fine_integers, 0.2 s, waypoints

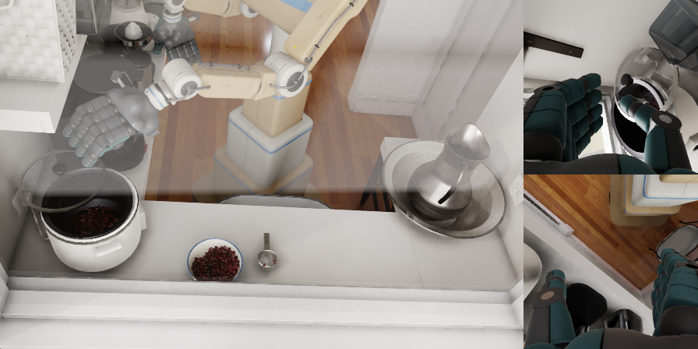R 305 -242 42, 0 0 -100, 0 100 0, 156, tips 0 -96 181, 43 93 184, 14 93 184, -14 93 184, -43 93 184. L 837 143 286, 88 -18 -44, -47 -23 -85, 31, tips 0 30 181, 43 -26 184, 14 -26 184, -14 -26 184, -43 -26 184. Camera 1168 918 1166, -51 -40 -76, -72 69 12
30536,-24246,4223,9,-31402,36,15640,0,-9582,18063,4273,9286,18367,1424,9286,18367,-1425,9286,18367,-4273,9286,18367,83740,14291,28619,-17176,15237,-12419,3061,0,3012,18098,4273,-2629,18385,1424,-2629,18385,-1424,-2629,18385,-4273,-2628,18385

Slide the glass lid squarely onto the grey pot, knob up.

30546,-24234,4219,7,-31397,11,15640,0,-9581,18064,4273,9284,18368,1424,9284,18368,-1424,9284,18368,-4273,9284,18368,86752,11675,28703,-17795,14815,-12733,3072,0,2956,18085,4273,-2678,18383,1424,-2634,18381,-1424,-2678,18383,-4273,-2534,18381
